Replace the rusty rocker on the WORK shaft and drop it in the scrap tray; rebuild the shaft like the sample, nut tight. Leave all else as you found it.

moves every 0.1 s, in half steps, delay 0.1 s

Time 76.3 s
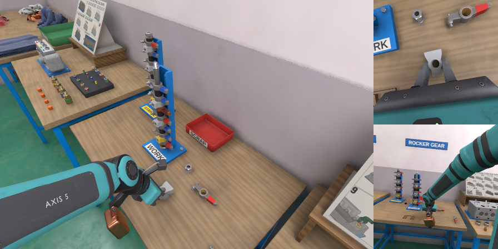C541 R480656346538587532565500424043

hold
R498490498
R498468498
R498440500500500500506
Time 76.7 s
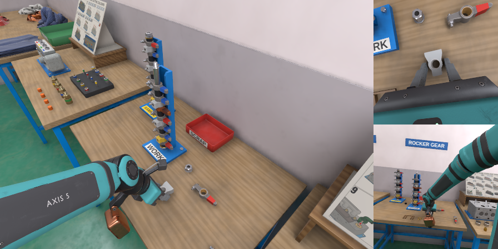C541 R480656346538587532565500424042

R494412512
R489396528500500500509
R482390545
R476392555500500500509
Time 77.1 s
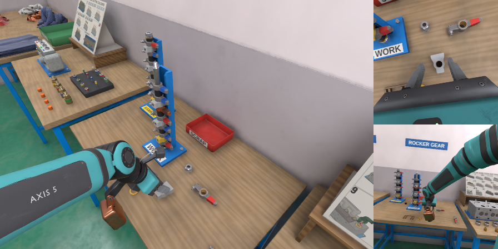C541 R479643348538587532565500424058

R474394561
R473394563502500500509
R473394563
R474394561502500500509
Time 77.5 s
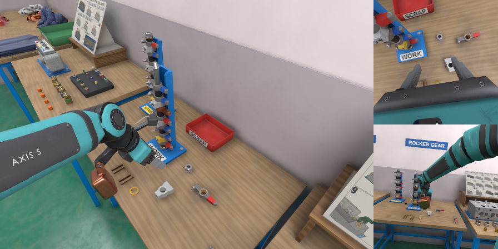C541 R474623359538587532564500424076

R474394561
R474394561500500500510
R474394561
R475396563500500500509
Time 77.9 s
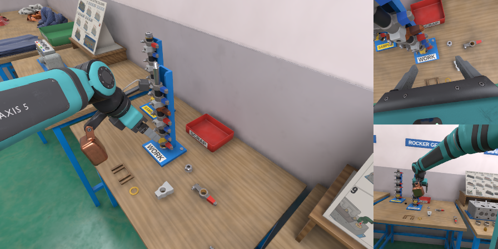C541 R469602372538587532564500423095

R481398563
R493408566
R519434563
R544462562
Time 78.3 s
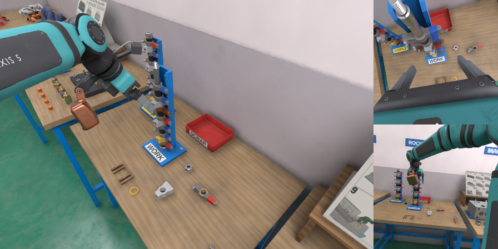C541 R466586382538587531564500423104

R556490552
R554506544
R541514532
R529514523
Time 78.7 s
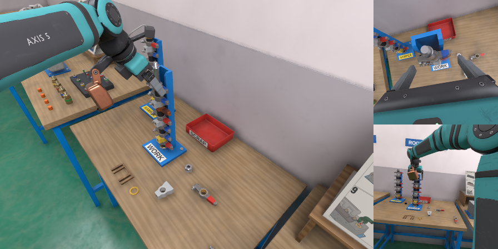C541 R475583394538587531564500423104

R516508511502500498500
hold
hold
hold
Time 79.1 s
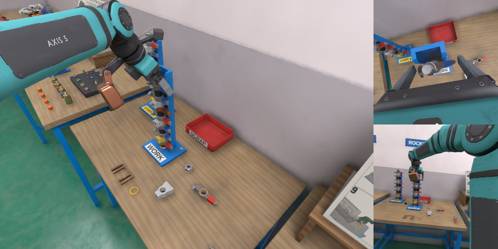C541 R478585396538587532564500423104

R500498498
R500498498500500500460
R500498498500500500460
R500498496500500500460
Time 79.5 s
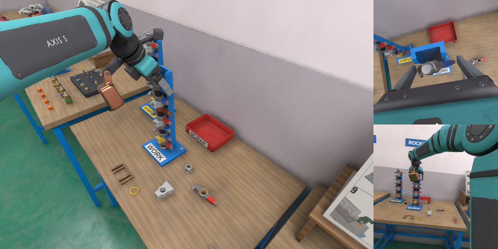C541 R478585396538587532564500423091

R498498496500500500490
R498490496500500500490
R498466498500500500490
R500436498
R500410496
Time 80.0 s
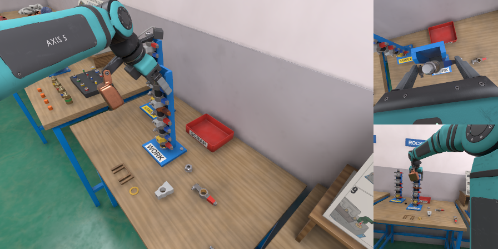C541 R478584396538587532564500423090

R500394496
R498388498
R492392506
R471416531
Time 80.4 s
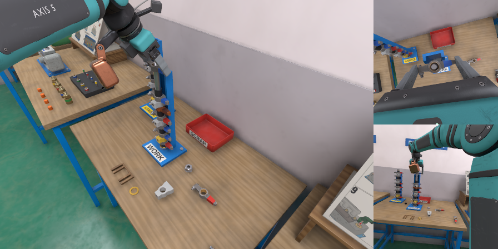C541 R478566396538587532564500423090

R450446560
R431486581
R427520585
R435556573502498500500
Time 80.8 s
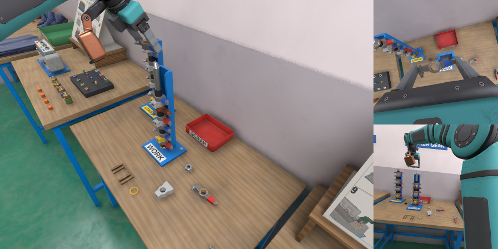C541 R471555405538587531564499423090

R448584558
R466604537
R477618521
R486622509
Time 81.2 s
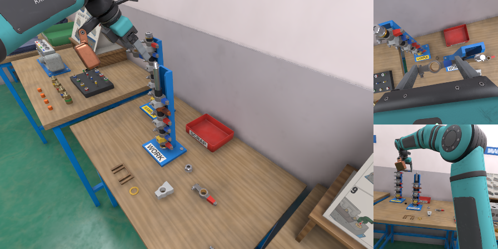C541 R461569417538587532565500424090

R488622508
R490622508
R490624508
R490624508
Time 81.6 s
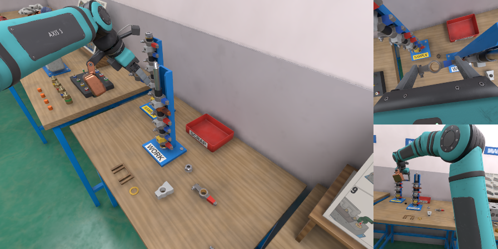C541 R458592420538586533565500424090

R488622510
R488622510
R488622510
R490622508
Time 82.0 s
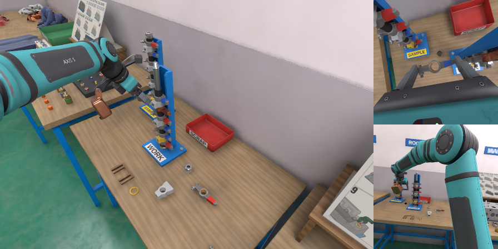C541 R456615422538587532565500424090

R490622508
R490616508
R492610506
R494594502
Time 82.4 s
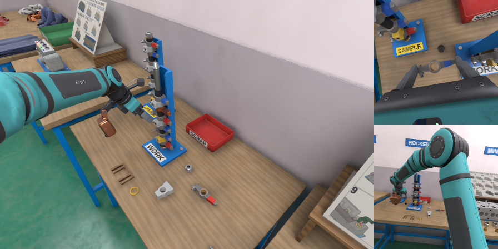C541 R455638424538587532565500424090

R498576498
R498552498
R500532496
hold
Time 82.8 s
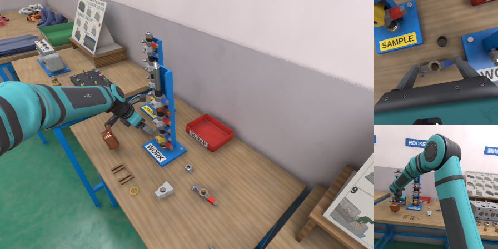C541 R454654425538587532565500424090

R500502498
hold
hold
R500500498500500500514
R500500498500500500513
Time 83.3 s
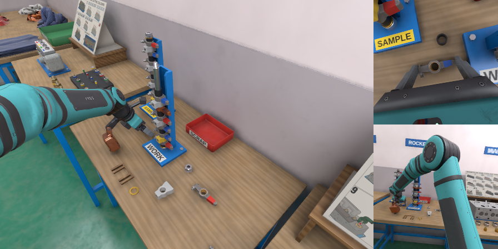C541 R454656425538587532565500424090

R500498498
hold
R500490498
R500464498
R498432496
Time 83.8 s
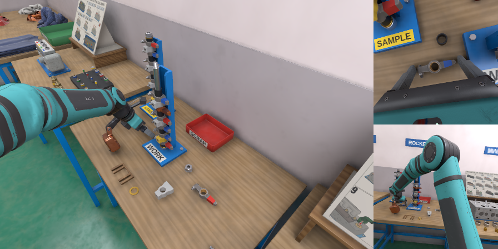C541 R454656425538587532565500424103

R495398484
R491380470500500500493
R488372455
R486372449500500500488
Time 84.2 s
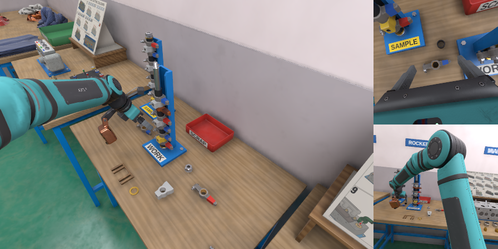C541 R453638421538587532565500424096

R486374443
R488376441500500500489
R497378436
R505384428500500500489
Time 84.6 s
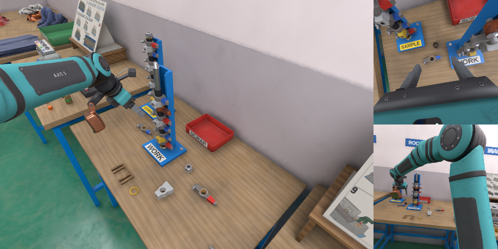C541 R451619413538587532565500424075

R521394419
R534404409500502500488
R548416404
R558428410500500498486
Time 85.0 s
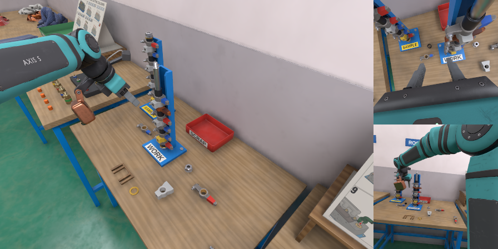C541 R454599399538587532565500424052

R572446447
R578464491
R577486529500502500500
R564500541
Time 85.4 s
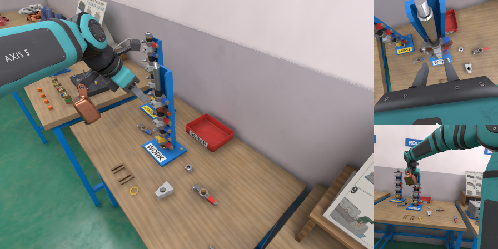C541 R466589388538587533565500424038

R549510536
R533512525
R518510513
hold
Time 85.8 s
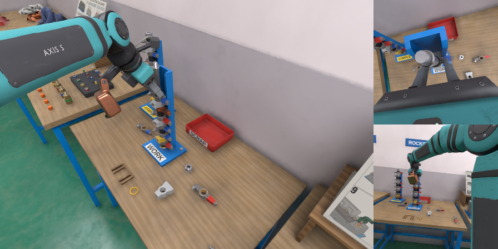C541 R476590395538587532565500424038

hold
hold
hold
R498496496500500500462
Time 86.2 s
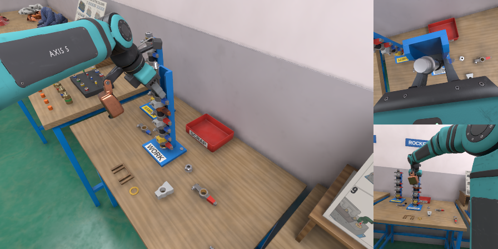C541 R477591396538587532565500424038

hold
hold
R500498498
hold
R500480498
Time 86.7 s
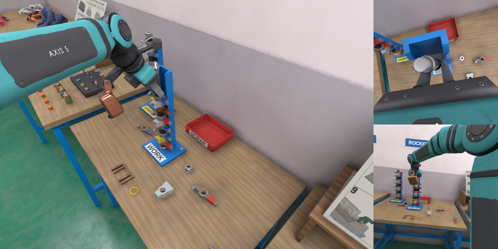C541 R477591396538587532565500424024

R500452498
R500418498
R500398496
R500388496
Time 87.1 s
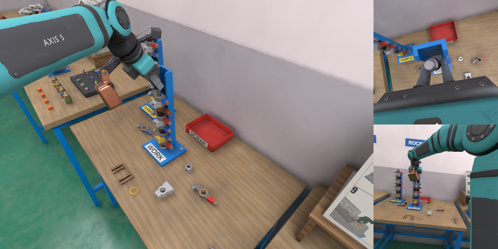C541 R477582396538587532565500424024

R500386496
R503400486
R507424470
R516474447
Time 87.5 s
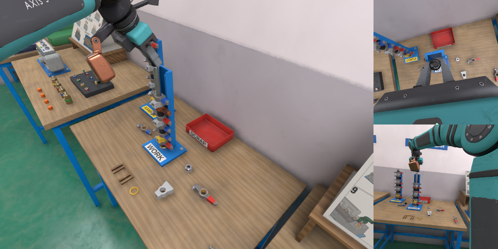C541 R477563395538587532565500424024

R523530427
R525576419
R523596419
R519606429
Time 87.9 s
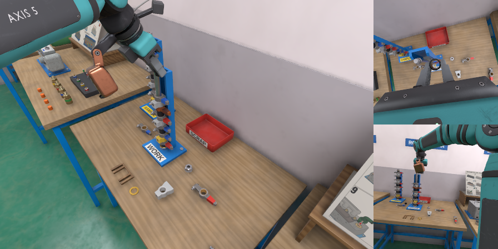C541 R482571381538586533565500424024

R516614441
R512620454
R509624466
R505624472
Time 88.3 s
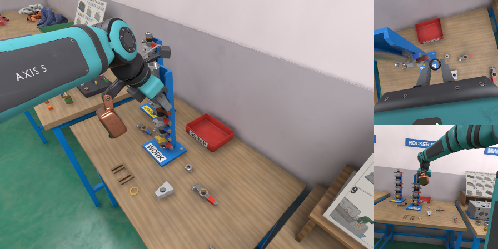C541 R484594373538586533565500424024

R505626478
R505626478
R505626478
R505626478
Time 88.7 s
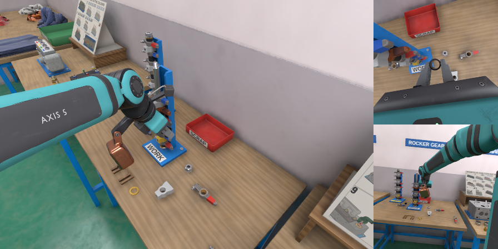C541 R485614370538586532565500424024

R505624478
R503624480
R503620484
R502608488
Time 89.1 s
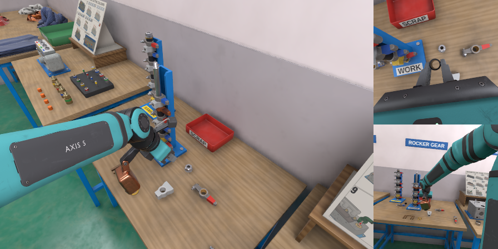C541 R486638366538587532565500424024

R500590492
R500568494
R498544496
R500524496
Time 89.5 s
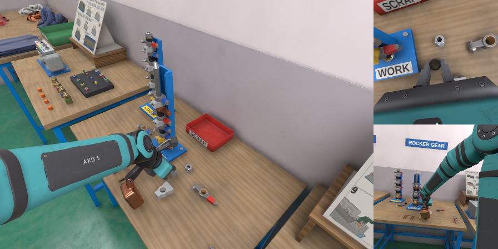C541 R487654365538587532565500424024

hold
hold
hold
R500500498500500500515
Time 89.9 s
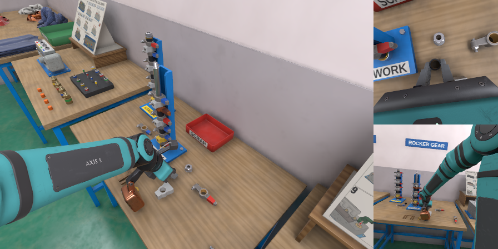C541 R487656365538587532565500424024

R500500498500500500513
hold
hold
R500490498
R500466500
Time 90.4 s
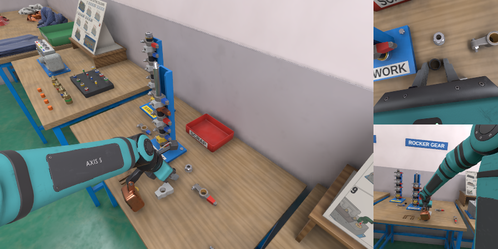C541 R487656365538587532565500424037

R496434502500500500509
R486402509
R473386519500500500523
R461378530
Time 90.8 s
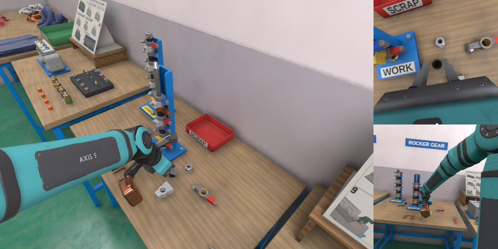C541 R486647366538587532565500424037

R453380536500500500536
R450382540
R448382540500500500520
R448382540
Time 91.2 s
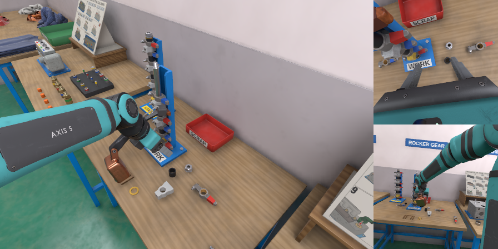C541 R477623373538587532564500424084

R450382540502500500517
R450384542
R462390545
R492414552
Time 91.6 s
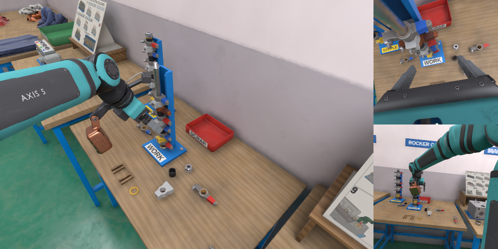C541 R468602381538587532564500423104

R528442557
R552476558
R556498550
R547512538
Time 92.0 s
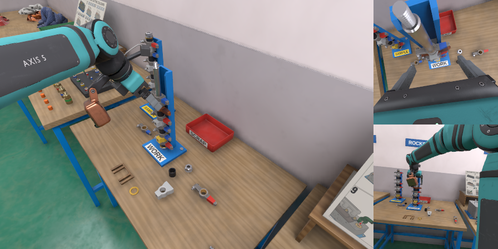C541 R471592390538587532564500424104

R533514525
R518510513
hold
hold
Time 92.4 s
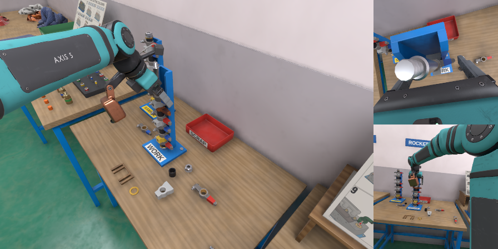C541 R478595396538587532564500424104

hold
hold
R500496498500500500460
R500496498500500500460
R500496496500500500460
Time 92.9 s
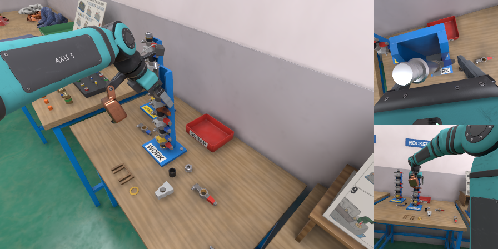C541 R478595396538587532564500424094

R500498496500500500460
R500490496500500500490
R500464498500500500490
R500434498500500498490
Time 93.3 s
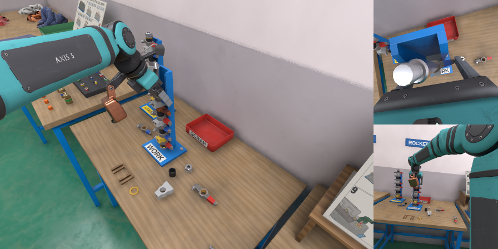C541 R478595396538587532564500424090

R500404496
R500390498
R500382498
R498382496
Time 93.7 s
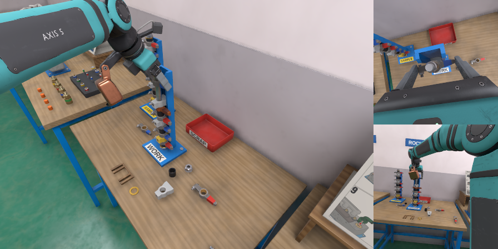C541 R478576396538587532565499424090

R494384492
R485402485
R463462466500500500500
R442530450
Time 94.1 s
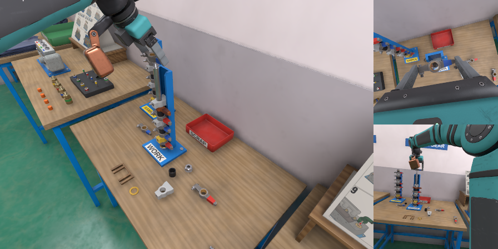C541 R477559395538587532565499424090

R432582441
R434600443
R444612454
R455618462
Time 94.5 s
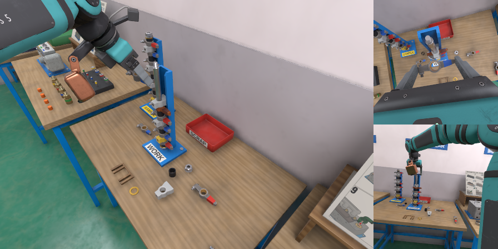C541 R464576384539586532565499424090

R467624473
R477626483
R482630489
R486630493
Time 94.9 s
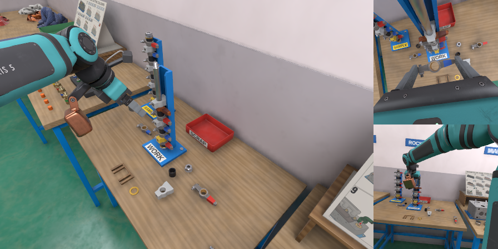C541 R459597381539586532565499424090

R488630494
R488628494
R488630494
R488628494
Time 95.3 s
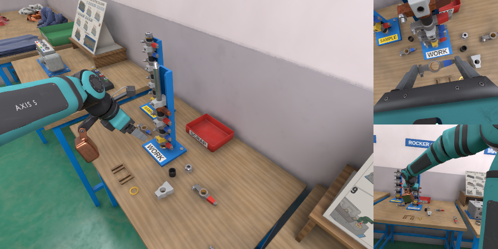C541 R457624381539587532564500424090

R488626496
R490618496
R492604496
R496586496
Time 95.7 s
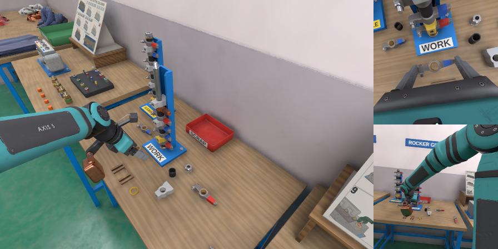C541 R456645380539587532565499424090

R498558496
R500536496
hold
hold
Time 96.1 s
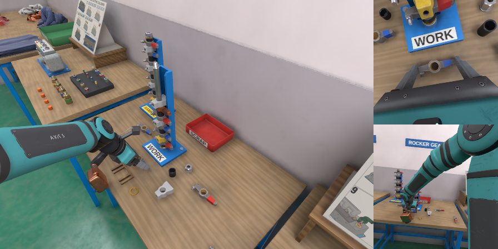C541 R455656380538587532565500424090

hold
R500498498500500500514
R500500498500500500513
hold
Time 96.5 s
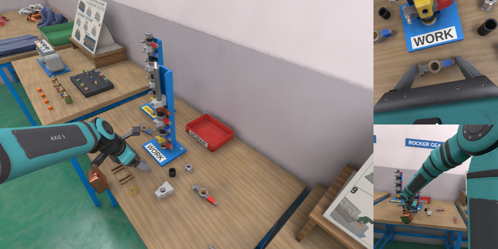C541 R455656380538587532565500424103

hold
hold
R500478498
R500450498
R502412500
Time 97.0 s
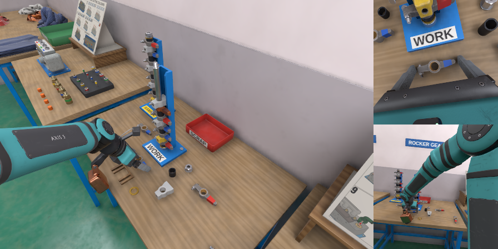C541 R456655380538587532565500424103

R506386502500500500490
R512372504
R516368507500500500477
R518366509
